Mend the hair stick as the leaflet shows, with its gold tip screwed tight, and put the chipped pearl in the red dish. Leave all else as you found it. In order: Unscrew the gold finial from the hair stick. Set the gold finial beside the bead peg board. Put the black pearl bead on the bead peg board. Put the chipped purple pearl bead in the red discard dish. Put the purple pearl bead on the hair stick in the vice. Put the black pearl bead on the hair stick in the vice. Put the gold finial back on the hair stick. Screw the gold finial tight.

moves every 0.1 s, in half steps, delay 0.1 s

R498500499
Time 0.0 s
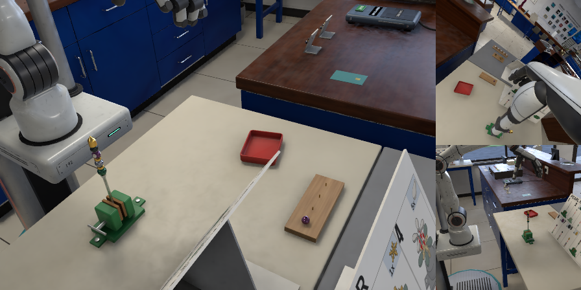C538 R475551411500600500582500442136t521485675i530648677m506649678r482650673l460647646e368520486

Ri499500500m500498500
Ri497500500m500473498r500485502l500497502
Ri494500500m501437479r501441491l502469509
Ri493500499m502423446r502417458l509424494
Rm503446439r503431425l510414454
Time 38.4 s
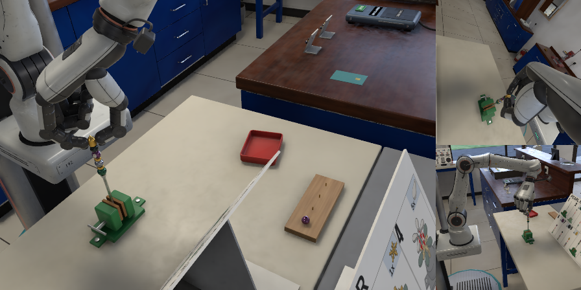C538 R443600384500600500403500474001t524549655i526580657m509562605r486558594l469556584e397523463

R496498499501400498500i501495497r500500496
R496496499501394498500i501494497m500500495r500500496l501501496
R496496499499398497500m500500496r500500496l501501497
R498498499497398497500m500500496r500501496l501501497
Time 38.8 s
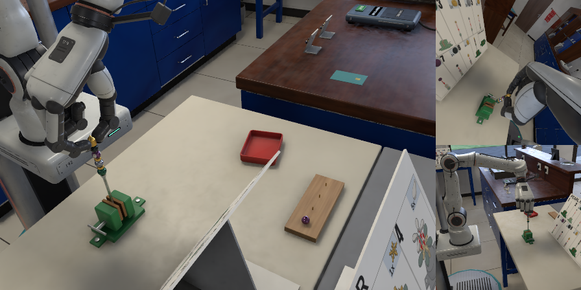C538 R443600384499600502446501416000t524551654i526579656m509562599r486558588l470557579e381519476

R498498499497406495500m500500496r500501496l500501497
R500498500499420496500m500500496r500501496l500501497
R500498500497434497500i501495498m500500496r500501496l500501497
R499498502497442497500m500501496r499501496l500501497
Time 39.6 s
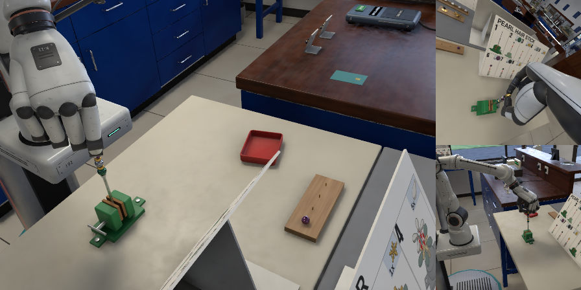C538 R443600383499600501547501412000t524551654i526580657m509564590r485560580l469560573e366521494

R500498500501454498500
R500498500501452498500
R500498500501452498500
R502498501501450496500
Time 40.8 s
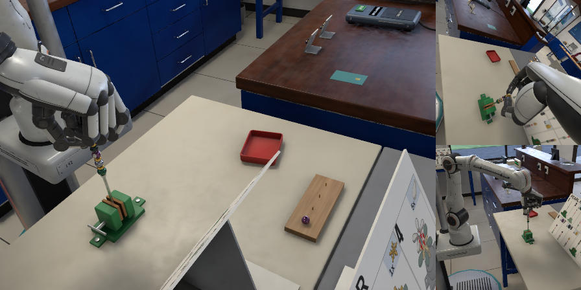C538 R444599383500600498596500527000t524551655i526580657m510564589r485561580l469560573e380520469

R501498503504412501500
R501496504504424501500
R501496504503444503500
R499496502503472503500
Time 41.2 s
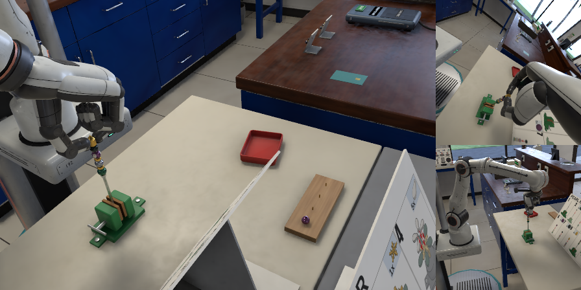C538 R445599383502600499563500577000t525550655i526579657m510564589r486561579l469560572e388525451

R499496502
hold
hold
Rt500504498i500496498
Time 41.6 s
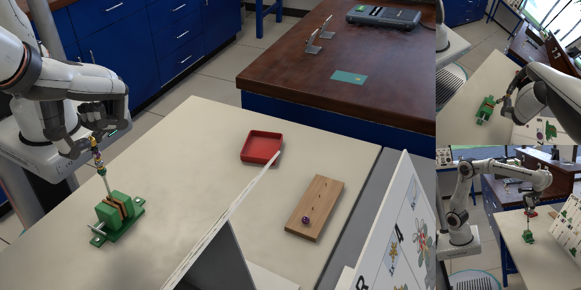C538 R445599383500600500557499582000t525550655i526579657m510564589r486561579l469560572e390526448

Rt500501500i500499500
Rt500499500i500501500
Rt500499500i500502500
Rt500498499i500502499
Rt500498499i500502499
Rt500496500i499505500m500499505r500498503l501498503
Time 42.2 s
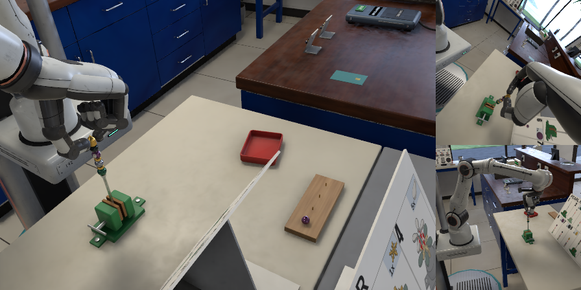C538 R445599383500600500557500582003t525548655i526582657m510564589r486561579l469560572e390526448

Rt500498500i499505500m500499508r500496505l500498504
Rt500500501m499499508r500497508l501497508
Rt500501500m499500508r500499505l500499505
R497498501500510500500m500499507r500500503l500500504
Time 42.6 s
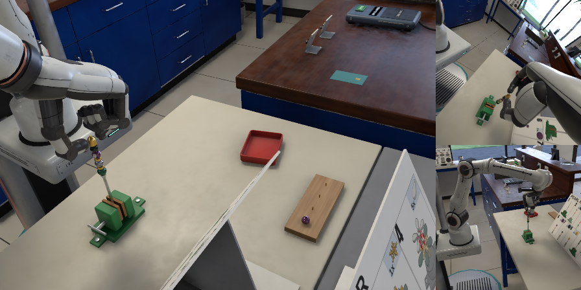C538 R445599383500600500557500582008t524546655i525587657m509563597r486557585l469557577e390526448

R497498501500534500500i500499500m500499505r500500503l500500502
R497498501500560500500m500500503l501500502
R496498501498580499500m500500502r500500503l501500502
R496498501496590499500r500500503l501500502
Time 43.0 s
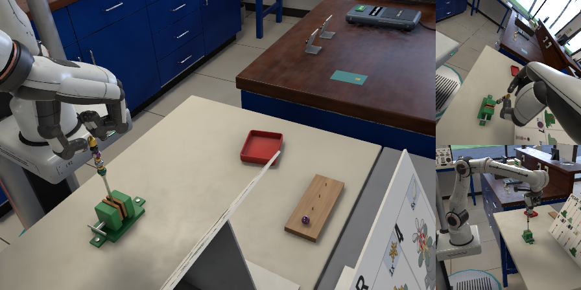C538 R445599383499600501575500566006t525546655i525587657m509561603r486557590l469556582e387524453

R496498501496590499500r500500503
R496498501496588499500l500499501
R496498501497582497500l500499501
R497496503495572496500r500500501
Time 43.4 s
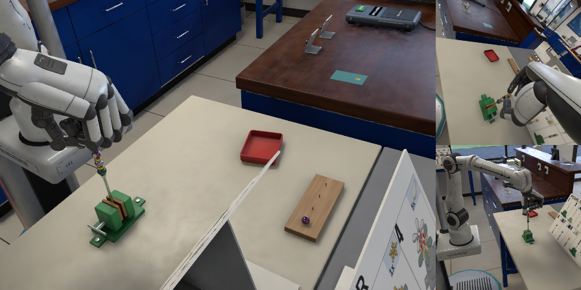C538 R444599383498600502600502505006t525546655i525587657m509561605r486557593l470556584e379520471

R497498503494570498500
R497498503496564501500l501500500
R497498501496556501500
R497498501496550501500
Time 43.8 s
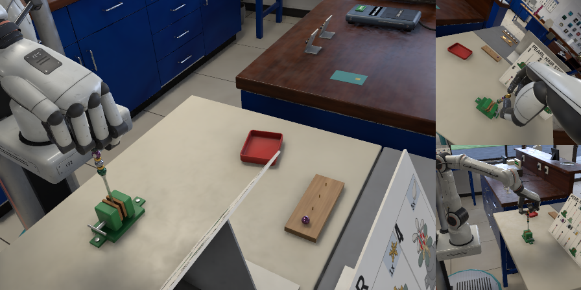C538 R443599383500600502586501450006t525546655i525587657m509561605r486557594l470556584e372520489

R499498502496548501500
R499500502497548501500
R499500502497548501500
R499498502497546501500
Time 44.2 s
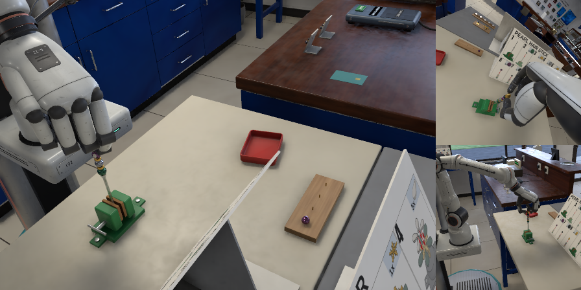C538 R443599383500600501566501425006t525546655i525587657m509561605r486557594l470556584e369521494

R499498504497546501500
R499500502497548501500
R499500502499552502500
R499500502499554502500
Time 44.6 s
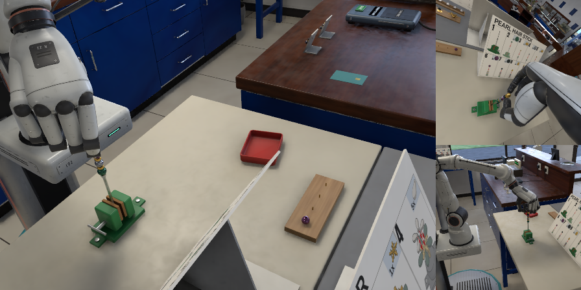C538 R443599383501600500535500406006t525546655i525587657m509561605r486557594l470556584e365521495

R500500500499556502500
R499500502499566504500
R499500502501582504500
R501498503501596504500
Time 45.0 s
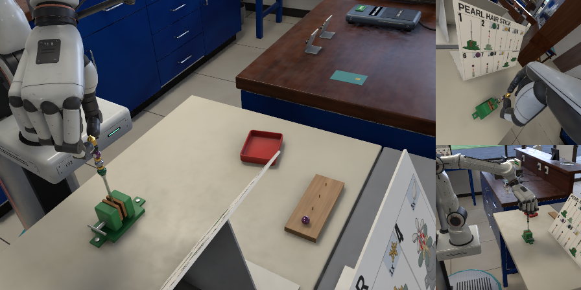C538 R442599384501600500491500400006t525546655i525587657m509561605r486557594l470556584e367520489

R502500501501600504500
R502502501501602504500
R503504503503604503500
R503504503503598503500t500504500i501495500
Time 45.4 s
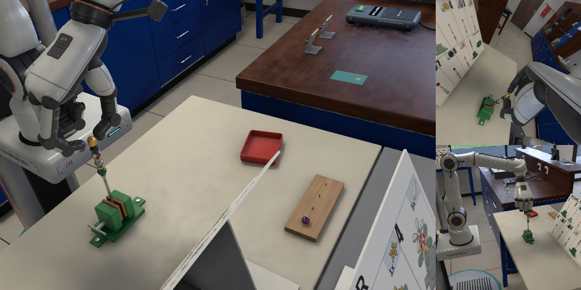C538 R442599384501600499426500433006t525546655i525587657m509561605r486557594l470556584e383520475

R502502501503584503500t500505500i501494500
R502502501503560503500i501494500
R500502500501530503500t500498500i500494500
R497502501502498501500t500499499i500499499
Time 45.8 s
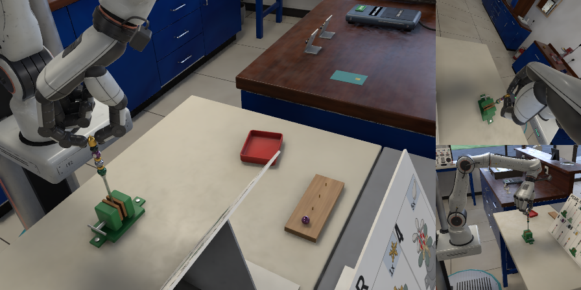C538 R443599385500600499401500488000t524550655i526582657m509561605r486557594l470556584e398524462

R496500501502466501500t500502499i500497498m500500499r500500499l500500499
R496498501502438501500t501505498i501496497m500500496r500500496l500500496
R496498501500416500500t501506498i501495497m500500495l501500496
R496498499501402498500m500500495r500500496l501501496
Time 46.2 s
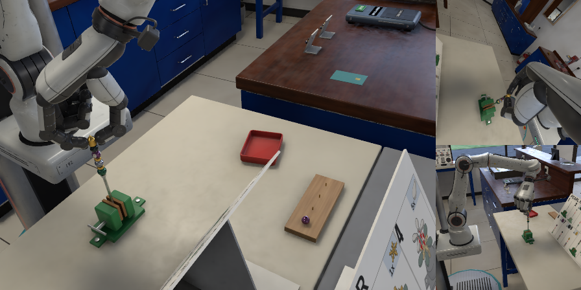C538 R443600384500600500406500467000t524550654i526580656m509561603r486557592l470556583e394522465

R496496499499396497500t501506498i501495498m500500495r500500496l501501496
R496496499499394497500t500505498m500500496r500500496
R498498499499398497500m500500496r500501496l500501497
R500498500497406495500m500500496r500501496l500501497
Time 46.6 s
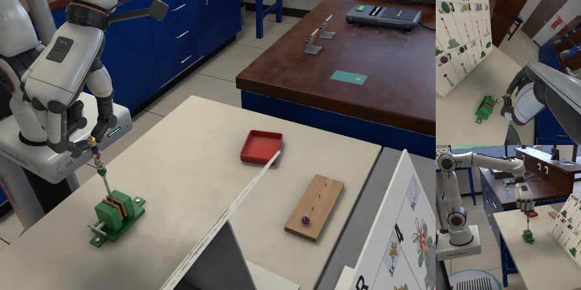C538 R442600384499600501454501411000t525550654i526579656m509562597r486557587l470557578e376519480

R500498500497420495500
R500498500497436497500m500501496r500501496l500501497
R500498500499442497500
R499498502499446496500
